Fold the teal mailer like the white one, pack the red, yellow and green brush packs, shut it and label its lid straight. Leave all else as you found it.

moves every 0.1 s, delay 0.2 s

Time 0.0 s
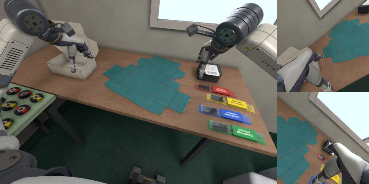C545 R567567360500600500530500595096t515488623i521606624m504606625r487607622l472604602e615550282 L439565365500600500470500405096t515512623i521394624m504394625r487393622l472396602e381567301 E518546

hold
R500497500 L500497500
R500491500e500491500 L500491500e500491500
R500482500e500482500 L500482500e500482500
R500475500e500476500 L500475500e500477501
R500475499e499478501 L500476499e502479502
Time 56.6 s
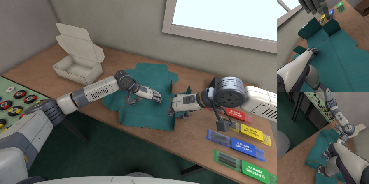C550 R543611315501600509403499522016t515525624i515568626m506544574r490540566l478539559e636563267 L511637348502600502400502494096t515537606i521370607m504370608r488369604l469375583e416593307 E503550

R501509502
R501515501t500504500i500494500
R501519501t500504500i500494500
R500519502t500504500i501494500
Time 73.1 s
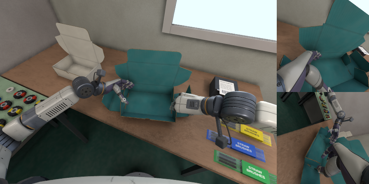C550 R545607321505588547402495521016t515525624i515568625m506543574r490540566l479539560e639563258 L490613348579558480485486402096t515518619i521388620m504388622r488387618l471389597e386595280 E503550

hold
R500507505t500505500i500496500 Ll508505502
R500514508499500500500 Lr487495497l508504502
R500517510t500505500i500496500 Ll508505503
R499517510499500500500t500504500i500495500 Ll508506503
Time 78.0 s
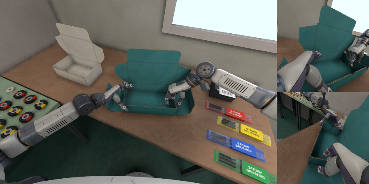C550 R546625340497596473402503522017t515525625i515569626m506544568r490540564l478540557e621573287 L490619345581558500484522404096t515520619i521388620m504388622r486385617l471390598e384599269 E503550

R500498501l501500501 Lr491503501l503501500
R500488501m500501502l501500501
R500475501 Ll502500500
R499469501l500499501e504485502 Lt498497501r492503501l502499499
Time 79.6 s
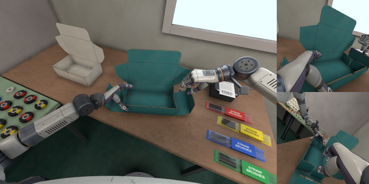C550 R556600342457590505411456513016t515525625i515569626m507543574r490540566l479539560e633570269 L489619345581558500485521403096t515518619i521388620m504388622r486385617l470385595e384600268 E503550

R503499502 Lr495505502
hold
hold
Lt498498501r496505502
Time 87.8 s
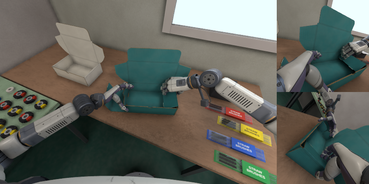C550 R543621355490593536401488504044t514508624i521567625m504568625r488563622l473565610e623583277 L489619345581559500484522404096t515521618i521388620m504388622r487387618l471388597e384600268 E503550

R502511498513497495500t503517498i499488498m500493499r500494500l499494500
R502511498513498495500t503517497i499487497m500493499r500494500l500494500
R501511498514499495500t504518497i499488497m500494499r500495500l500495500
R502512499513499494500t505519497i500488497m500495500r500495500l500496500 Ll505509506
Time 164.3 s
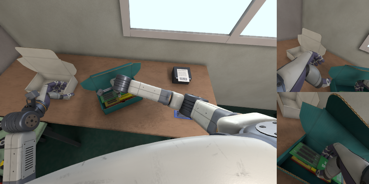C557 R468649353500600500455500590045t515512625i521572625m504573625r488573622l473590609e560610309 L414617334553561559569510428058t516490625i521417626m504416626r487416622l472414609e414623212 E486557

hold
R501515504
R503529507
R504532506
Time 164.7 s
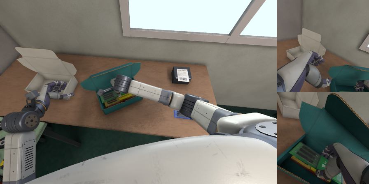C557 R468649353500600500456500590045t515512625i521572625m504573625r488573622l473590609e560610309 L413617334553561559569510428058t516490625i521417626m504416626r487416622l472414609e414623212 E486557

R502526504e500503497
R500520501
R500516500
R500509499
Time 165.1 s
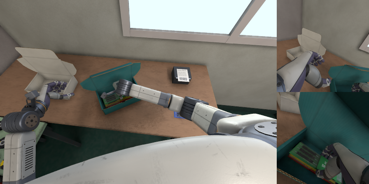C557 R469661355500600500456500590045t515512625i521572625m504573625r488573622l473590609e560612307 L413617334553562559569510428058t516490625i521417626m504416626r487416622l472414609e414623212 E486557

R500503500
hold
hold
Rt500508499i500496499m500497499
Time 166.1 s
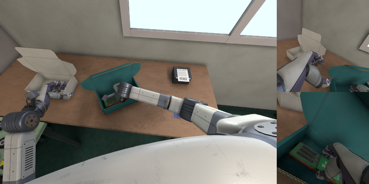C556 R469665355500600500456500590053t514509624i521576625m504576625r488577622l473591609e560613306 L413616334553561559569510428058t516490625i521417626m504416626r487416622l472414609e414623212 E486557

Rr500501500
Rl500495501
Rt500502500l500496500
R501491500l500496500
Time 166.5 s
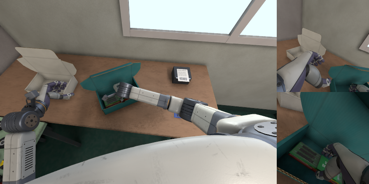C556 R469665355500600500456500590060t515509624i521583625m504583625r487584622l473588610e560613306 L413616334553561559569510428058t516490625i521417626m504416626r487416622l472414609e414623212 E486557

R502476499l499503499
R508463499
R518458499499501501500
R530463504498502505500l499504498e533489506 L501500502
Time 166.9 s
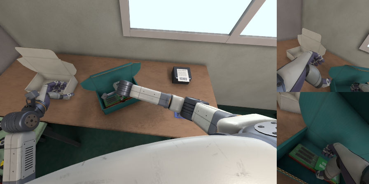C557 R470658355500600501456499590058t515510624i521584625m504583625r488584622l474581611e561612307 L413616334553561559569510428058t516490625i521417626m504416626r487416622l472414609e414623212 E486557

R539473510497503511500l499504498 L502501505
R544481515497504515500l499504498 L503502507
R546484516497504517500l499504498 L503502507
R545484515497505517500l499503498 L502501507500499500500
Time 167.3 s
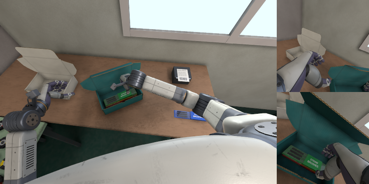C556 R483644357489599498459497591058t515510624i521584625m504583625r488584622l474582611e574608308 L414617336553561559568510428058t516490625i521417626m504416626r487416622l472414609e414623213 E486557

R544484515496505517500l499503498 L502501506
R540483518496505517500l499503498 L502502507
R532483522497504517500l499504498 L502502507
R522483526497504517500l499504498e521484497 L501502507
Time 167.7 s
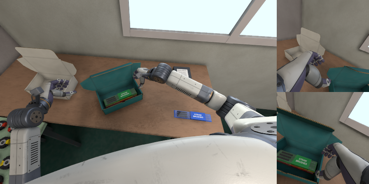C556 R501637364464593495467493594058t515510624i521584625m504583625r488584622l474582611e596603302 L415617338552561559569510428058t516490625i521417626m504416626r487416622l472414609e415624216 E486557

R514481531496505517500l499504498 L501502507
R509480533496505517500 L502501507
R508481534497505517500 L502501507
R508481534497505517500l499503498 L502502507
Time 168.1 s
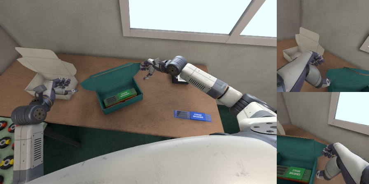C556 R509629376442581493475490596058t515510624i521584625m504583625r488584622l474583611e605597300 L415618341552561559569510428058t516490625i521417626m504416626r487416622l472414609e416624219 E486557

R508480533497505517500l499503498 L502502507
R506485525498504514500l499503498 L502501505
R503493512l499504498
Rl499504498
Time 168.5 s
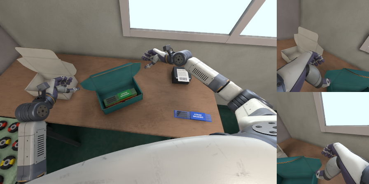C557 R511620390424564495484490598058t515510624i521584625m504583625r488584622l474582611e604595303 L416619344552561559569510428058t516490625i521417626m504416626r487416622l472414609e417625222 E486557

Rl499504498
L500500500
hold
R500501501499500500500l499503498
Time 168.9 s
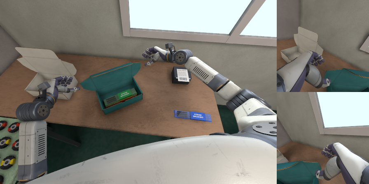C556 R512619391421562495486489598058t515510624i521584625m504583625r488584622l474583611e603596304 L417619345552561559569510428058t516490625i521417626m504416626r487416622l472414609e417625222 E486557

R500501500l499503498
Rl499503498
Rl499504498
Rl499504498
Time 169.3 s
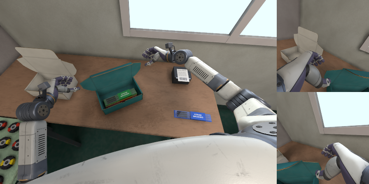C557 R512619391421562495486490598058t515510624i521584625m504583625r488584622l474582611e603596304 L417619345552561559569510428058t516490625i521417626m504416626r487416622l472414609e417625222 E486557

Rl499504498
Le497499499
Le483493496
Le468486493
Le461481492
Le462479494
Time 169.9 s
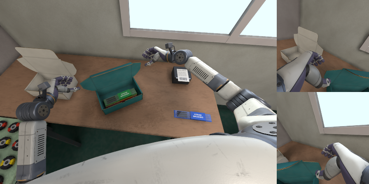C557 R512619391421562495486490598058t515510624i521584625m504583625r488584622l473583611e603596304 L417619345552561559569510428058t516490625i521417626m504416626r487416622l472414609e414624222 E486557

Le463477496
Le465476498
Le468475500
Le470475502
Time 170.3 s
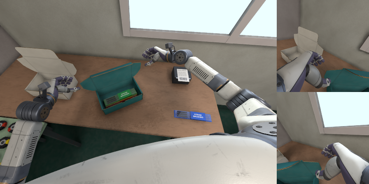C556 R512619391421562495486490598058t515510624i521584625m504583625r488584622l473583611e603596304 L417619345552561559569510429058t516490625i521417626m504416626r487416622l472414609e399615219 E486557

Le472474503
Rt500504500i500496500m500496500r500496500l499505498 L500500500t499497500i500503500m500504500r500504500l500504500e475475504
R496503500t500505500i500495500m500495500r500495500l499503498 L503503503t499496500i500505500m500505500r500505500l500506500e487487506
R490508499t500505500i500495500m500495500r500495500l499503498 L506508507t500495500m500505500r500505500l500506500e500501508
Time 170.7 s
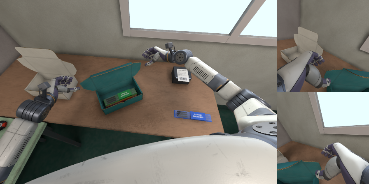C556 R512619391421562495486490598058t515510624i521584625m504583625r488584622l473583611e603596304 L417619345552561559569510429058t516490625i521417626m504416626r487416622l472414609e386605219 E486557

R487510499t500504500i500495500m500495500r500495500l499503498 L508510509t500496500i500505500m500505500r500505500l500506500e508509509
R487510499t500504500i500495500m500495500r500495500l499503498 L509510509t500496500i500505500m500505500r500505500l500506500
R488510499t500504500i500495500m500495500r500495500l499503498 L508510509t500496500i500506500m500505500r500505500l500506500
R487510499t500504500i500495500m500495500r500495500l499508498 L509509509t500496500i500506500m500505500r500505500l500506500
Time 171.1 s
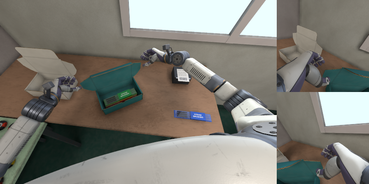C557 R508622391421562495486490598047t515516624i521577625m504577625r488578622l474583611e600597304 L419622347552561559569510428048t515485625i521422626m504423626r487422622l473422609e384603222 E486557

R487510499t500504500i500495500m500495500r500495500 L509510509t500495500i500506500m500505500r500505500l500505500
R488509499t500504500i500495500m500495500r500495500 L508509509t500495500i500506500m500506500r500505500l500505500
R492506499t500504500i500495500m500495500r500495500 L505507507t500495500i500506500m500506500r500505500l500505500
R496503500t500504500i500495500m500495500r500495500 Lt500495500i500506500m500506500r500505500l500505500
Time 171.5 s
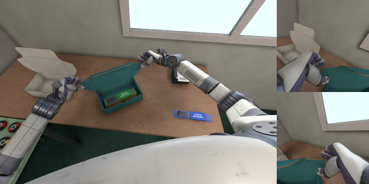C556 R503626391421562495486490598035t515520624i521571625m504571625r488571622l473588610e596600305 L422626351552561559569510428036t515481625i521430626m504429626r487429622l473429609e388608226 E486557

R499500500t500504500i500495500m500495500r500495500 Lt500495500i500506500m500506500r500505500l500505500
Rt500504500i500495500m500495500r500495500 Lt500494500i500506500m500506500r500505500l500505500
Rt500504500i500495500m500495500r500495500 Lt500494500i500506500m500506500r500505500l500505500
Rt500504500i500495500m500495500r500494500 Lt500494500i500506500m499506500r500505500l500505500
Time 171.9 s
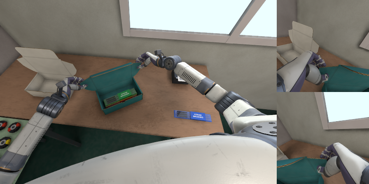C557 R500628390421562495486490598024t515525625i521564625m504564625r488565622l472590609e594601305 L424627353552561559569510428022t515474625i521438626m504437626r487435622l473436609e390609228 E486557

Rt500505500i500495500m500495500r500494500 Lt500494500i500507500m499506500r500506500l500505500
Rt500504500i500495500m500495500r500494500 Lt500494500i500506500m500506500r500506500l500505500
Rt500505500i500494500m500495500r500494500 Lt500494499m500505499r500506500l500505500
Rt500505500i500494500m500495500r500494499 Lt500496500r500501500
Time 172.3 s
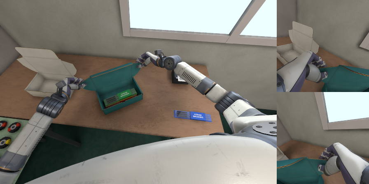C557 R501627390421562495486490598013t515530625i521558626m504558625r488558622l472590609e595601305 L424627353552561559569510428007t515467625i521445626m504444626r487442622l473442609e390609228 E486557

Rt500505500m500496500r500500499 L501500500t500493498i499505498r500502499l500506500
Rt500505498i500497498m500499499r500498499 Lt501486495i499508497m501504498r501504499
Rt501511496i500495497m500498498 Lt502480492i499511496m501506497r501504498
Rt502517493i499493496m500496497r500497499l500499500 Lt502482493
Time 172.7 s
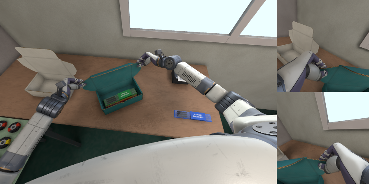C556 R501627390421562495486490598003t515534625i521552626m504552626r487554622l472590609e595601305 L424627353552561559569510428001t515464625i521450626m503447626r487445622l472448609e390609228 E486557

Ri499493497r501496498 Lt502481493i499511495m500506497
R501500500500501500500i499492497m501495498l501499500 L500500499500499500500r500502499
R502501496500506500500l501498500 L503501496500494499500
R503502490499511501500t501515495r500497499 L506502492500488499500
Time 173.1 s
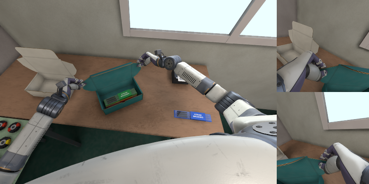C557 R501628390421562495486490598000t515537624i520550624m504552625r487554622l472589609e595601305 L424627353552561559569510428000t515463624i521450625m504448625r488446621l473451609e390609228 E486557

R504503486499515502500m500496498 L508503488500485499500
R503503485499516502500l500499500 L509503488501484498500e540525489
R502504486499516502500 L509504489501483498500e542523491
R502504486499517502500 L509504489501483498500
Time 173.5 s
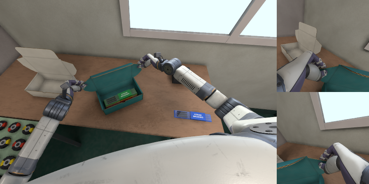C556 R502628388421561505499490600000t515537624i520550624m505552625r487554622l473587609e594607298 L425628350544561566578510439000t515463624i521450625m503448625r487445622l473451609e400617225 E486557

R501504485499517501500i500493497r501495498l500499500 L510504490500483498500
R499504485499516501500 L512504492500483498500
R497504485499516502500e463522466 L513504493500483498500e541512501
R495505485498516502500e461519466 L515504493500484498500e530507505
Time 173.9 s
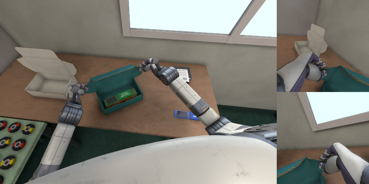C556 R503629382423559524523491597000t515537624i521549624m504552625r487554622l473586609e585620283 L428629346529559576591508459000t515463624i521451625m503448626r487444622l473451609e417625221 E486557

R489505482498514501500l500499500e466514471 L521504496501486498500e520504510
R483505478499511501500e477508478 L528505499501489499500e512503515
R480508477500508501500e484505481 L530508501500492499500e508502517
R480511478500506501500r500501500l500499500e488504482 L529511501500494499500e507501515
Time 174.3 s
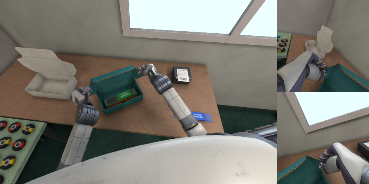C556 R502630377429558540544493589000t516538624i521551625m504552625r488552621l473585609e571628269 L434630343512557581598507481000t515462624i521449626m503448625r487447621l473451609e431629223 E486557

R488517478501504501500e500502482 L524517495502496500500t499482493m501502499e498500507
R495524478502503502500t497514495m500499500l500499500e512500481 L519523489504497501500e492499497
R499530480503503503500e515498482 L514529487504497501500m500503498e498500490
R501532484503504504500e511498483 L512532488504496500500e507501488
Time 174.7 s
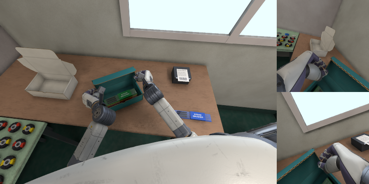C556 R498632368433555550555492583000t519537624i522556626m504550624r488551620l473584609e567629261 L443633342502555584600507493000t519462624i521445627m504450624r488448621l473451609e432629228 E486557

R503534488502505504500e506499486 L508532490504494500500t500482493e511502490
R504533491501507503500e503499491 L504532491503493499500e513502494
R502524494500505502500e502499496 L502523494502495499500
R499512498500502501500i498485494m500499499l500499500e501500500
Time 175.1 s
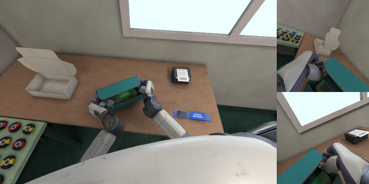C556 R501643362435548559563490577000t517538624i522555626m504550624r488551620l473583609e571629253 L446643335492548587599510503000t517462624i521445627m504451624r488448621l473451609e434629224 E486557

Re500500502 Lt503482493m501503499l493499501
Lt504481493l489498501
hold
Rt499511496i498489496m500499500r500501500l500499500 Lt504484494i499512496l492498501
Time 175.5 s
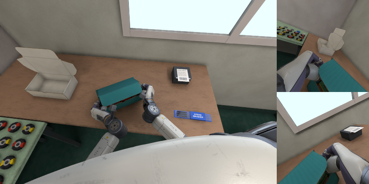C556 R502648360438545564568491573000t516538624i522554626m504550624r488551620l473582609e572628252 L446648333488545588599509509000t516462624i521446626m504450624r488448621l478452609e437630223 E486557

Rt498509496i498490496m500501500 L502504502t502493498i499505498m500501499l497500501
Rt498507497i499491496r500501501 Lt500501500i500499500m500499500r500499500l500501500
Rt499506498i500491497r500502501 L501504502t499503500i500497500m500497500r500497500l499498500
Rt499505498i500492497m500499499 L501504502499500499500t499505500i500496500m500495500r500496500l499496500
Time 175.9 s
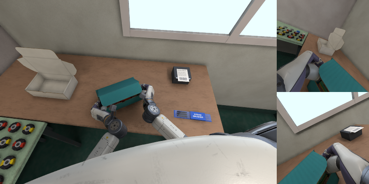C556 R502648360437545563568491573000t516538624i521554626m504551625r488552620l472581609e572628252 L447648333488546588599509509000t517462624i522446627m504450624r488448621l479451609e437630223 E486557

R497504500t499504499m500499500r499502501 L503505495t499514500i500485499m500482502r499487501l494476501
L505506486t499529499i500472497m500471501r499472501l493467500
Rt499504499 L500506478t499527499i499477497m500469499r499463500l496474501
Ri499494498 L490502476t499514499i499485499m500483499r500480500l499487500
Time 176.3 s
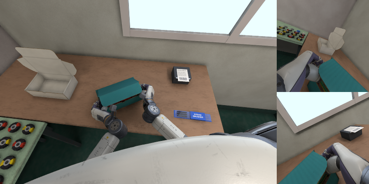C556 R502648360437546563568491573001t515536624i522553626m504550624r488552620l472581609e572628252 L447649332488546588599509509014t516469625i522438627m504442625r488443620l478443609e437630222 E486557

L476498476500501500500t500502500i500496501m500495500r501495500l500495500
L466493479499502499500i500500501m500501500r500503501l499496499e466490476
L470490491496507498500e462488485
L480489505494512496500m500501500r500501500e464489495
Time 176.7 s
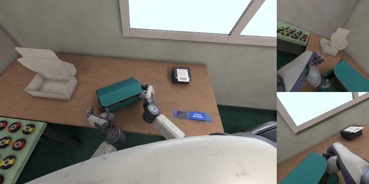C556 R502648360437546563567491573001t515536624i521553626m504550624r488552621l472581609e572628252 L443650322489547588599509508063t515492624i521414625m504414625r487413621l474416610e432628212 E486557

Rt499504499m500501500r500501500 L488488513493515495500e465489502
L490488514492516495500
L489488514491516495500
L489489514492516495500
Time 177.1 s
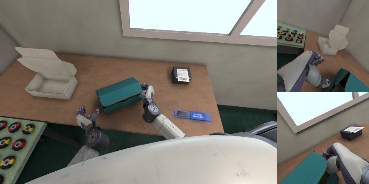C556 R502648360437546563567491573001t515536624i521553626m504550624r488552621l472581609e572628252 L435645322505553584600503493060t515491624i521415625m504415625r487415622l473413609e417623209 E486557

L489489514492516495500
L490489514492516494500
L490489514491516494500e459473519
L490489515491516495500e460470521
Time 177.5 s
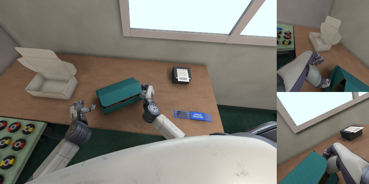C556 R502648360437546563567491573002t515536624i521553626m504551624r488552620l472581609e572628252 L431640327528562574595494470060t515491624i521415625m504416625r487415622l473413609e401616213 E486557

L490489515492516495500
L490490514492516494500
L489490514491516494500
L490490514491516494500
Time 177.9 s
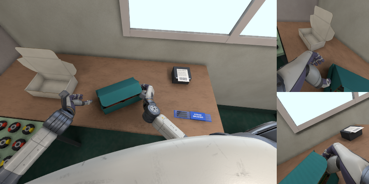C556 R502648360437546563567491573002t515536624i521553626m504551624r488552620l472581609e572628251 L428636333548567557585482450060t515491624i521415625m504416625r487415622l473413609e385604221 E486557

L492492515491516495500
L495495517492516495500
L501500521492516494500
L507506523491516494500
